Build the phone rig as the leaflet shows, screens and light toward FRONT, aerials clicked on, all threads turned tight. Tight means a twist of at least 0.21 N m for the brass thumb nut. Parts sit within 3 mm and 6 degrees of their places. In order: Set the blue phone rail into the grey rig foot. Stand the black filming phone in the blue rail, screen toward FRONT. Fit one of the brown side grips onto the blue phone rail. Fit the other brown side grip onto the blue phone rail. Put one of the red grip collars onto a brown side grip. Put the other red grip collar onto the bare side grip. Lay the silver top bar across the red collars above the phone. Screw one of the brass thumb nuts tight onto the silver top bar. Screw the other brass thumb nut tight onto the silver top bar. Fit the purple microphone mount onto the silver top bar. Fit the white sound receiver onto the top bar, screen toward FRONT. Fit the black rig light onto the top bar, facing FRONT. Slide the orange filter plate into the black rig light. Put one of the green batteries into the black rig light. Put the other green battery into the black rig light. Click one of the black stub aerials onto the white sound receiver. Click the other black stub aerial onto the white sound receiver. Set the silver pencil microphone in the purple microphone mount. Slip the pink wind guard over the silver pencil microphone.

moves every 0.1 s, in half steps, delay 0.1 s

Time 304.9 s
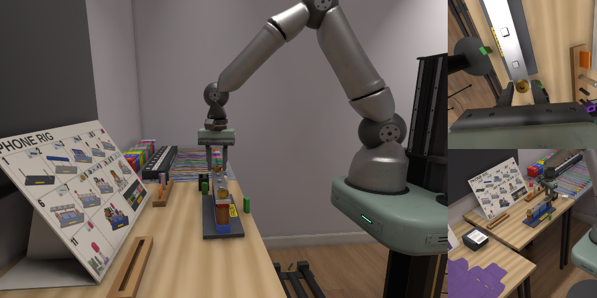C511 R496554439500600500400500500036e566439432

R500500500500392500500
R500500500500392500500
R500500500500392500500e503502518
R500500500500396500500
R500500500500418500500
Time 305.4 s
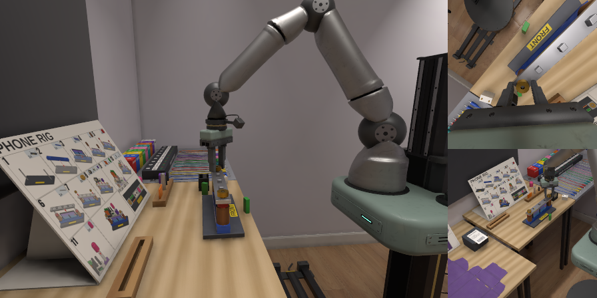C511 R496554439500600500450500413036e567439438

R500500500500446500500
R500500500500472500500
R500500500
hold
R500500500500502500464
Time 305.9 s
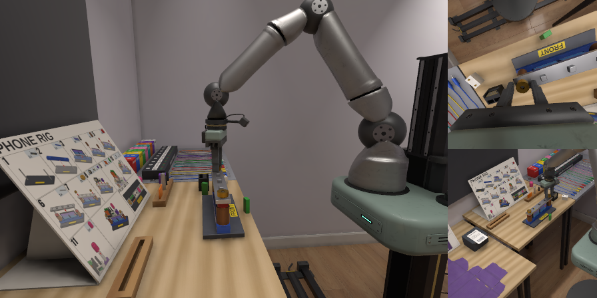C511 R496554439500600500483500401036e568440441

hold
R500500500500500500500
hold
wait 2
R500500500500546500500
R500500500500594500500
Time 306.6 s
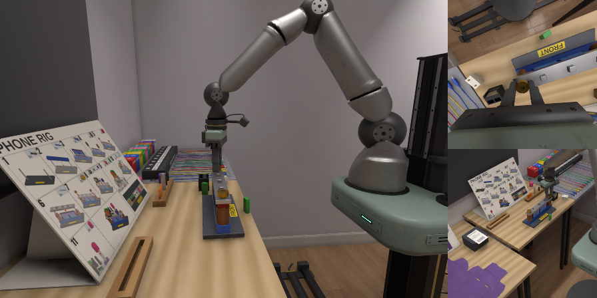C511 R496554439500600500478500402027e568440441

R500500500500608500500
R500500500499608502500
R500500500499608502500
R500500500500608500500
R500500500500608500500
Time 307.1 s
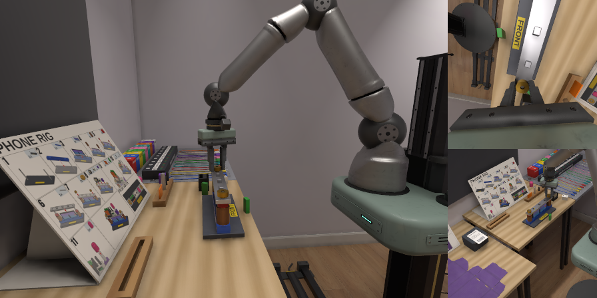C511 R496554439500600500405500469027e567439435

R500500500499608502500
R500500500499608502500
R500500500500608500500
R500500500500608500500
R500500500499608502500
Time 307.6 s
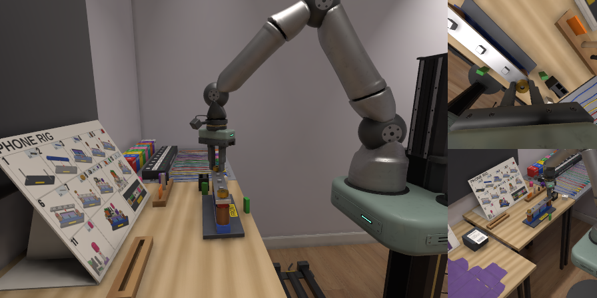C511 R496554439500600500425500567027e566439428

R502502501499608502500
R502502501500608500500
R502502501500608500500e492504467
R500502500498610499500
R501502498498608499500
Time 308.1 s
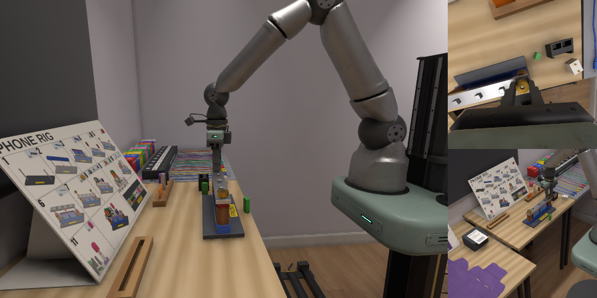C511 R496554439499600500520500598027e565439421

R500502500500608500500
R500502500500608500500
R500502500500608500500
R501502498499608502500
R501502498499608502500
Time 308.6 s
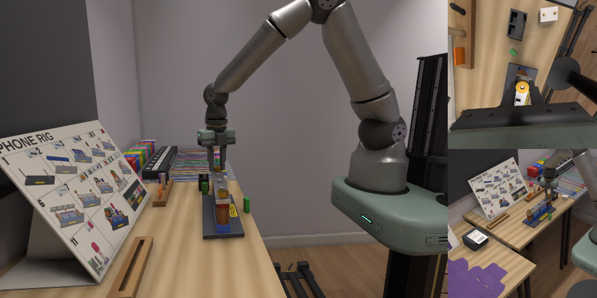C511 R496555439500600500595500531027e563441413

R500502500499608502500
R500502500500608500500
R500502500500610500500
R500502500499610502500
R500502500500608500500e490518456
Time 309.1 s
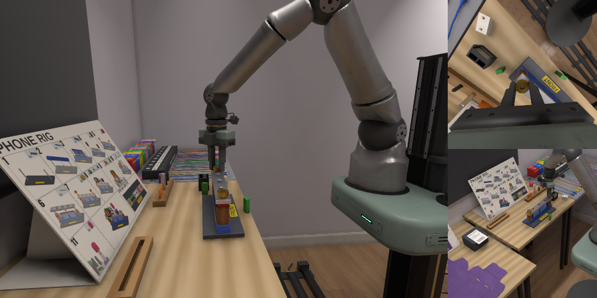C511 R496555439500600500574500433027e561444404

R500502500500608500500
R500502500500608500500
R500502500500602500500
R500502500500582500500
R500502500500556500500
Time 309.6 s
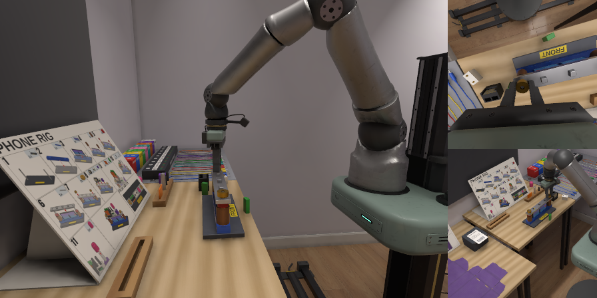C511 R496555439500600500484500401027e559449393

R500502500500528500500
R500502500500508500510
hold
hold
hold
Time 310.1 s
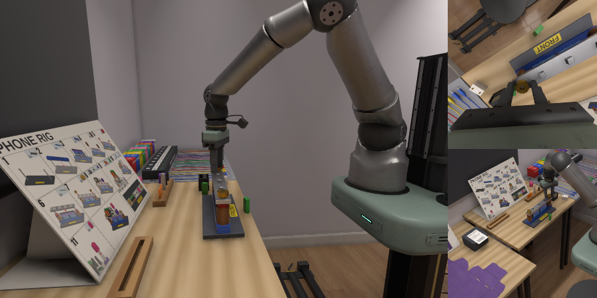C511 R496555439500600500466500406037e558451390

R500500500500492500500
R500500500500454500500
R500498500500412500500
R500498500500394500500
R500500500500392500500
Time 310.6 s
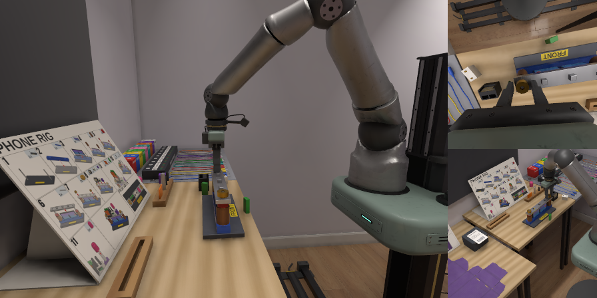C511 R496555439500600500511500401037e559449394

R500500500500392500500
R500500500500392500500
R500500500500392500500
R500500500500392500500
R500500500500392500500
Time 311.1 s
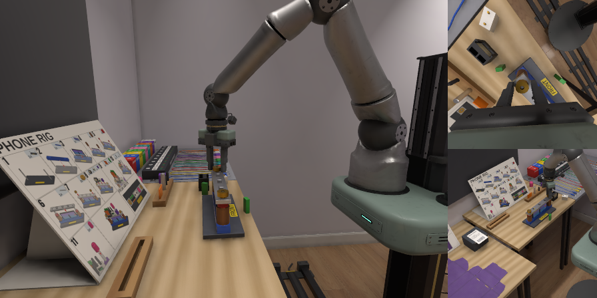C511 R496555439500600500591500460037e561443405

R500500500500392500500
R500500500500392500500
R500498500500392500500e507494523
R500500500500392500500
R500500500500392500500
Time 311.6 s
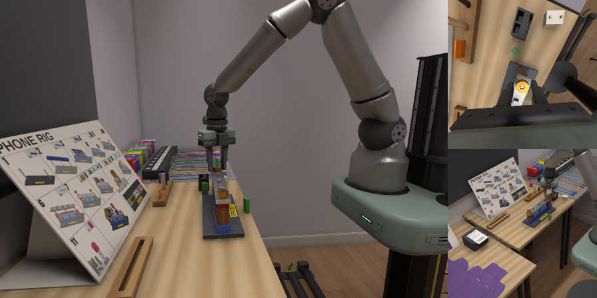C511 R496555439500600500581500559037e563441414

R499500502502392501500
R500500500502392501500
R501500498501392498500
R500500500501392498500
R500500500500392500500
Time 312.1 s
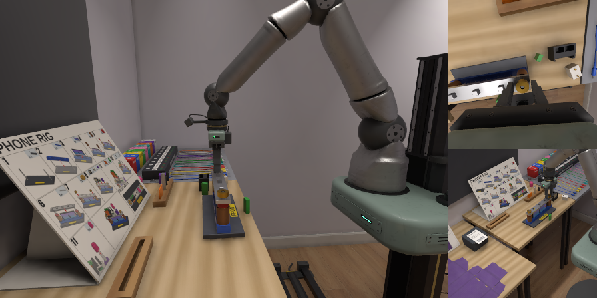C511 R496555439500600500489500599037e565439421

R500500500500392500500
R500500500500392500500
R500500500500392500500
R500500500500392500500
R500500500501392498500
